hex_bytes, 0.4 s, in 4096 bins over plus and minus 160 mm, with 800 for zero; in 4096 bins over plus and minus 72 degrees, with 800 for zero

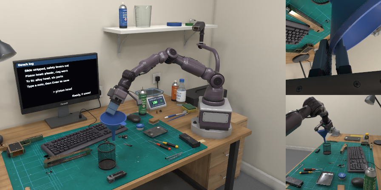R -143 448 1061, -44 79 -42, 27 -33 -90, 11. Camera 700, 0 33 94, 100 0 0

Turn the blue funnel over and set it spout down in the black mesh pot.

7387379247847D78F2EBA
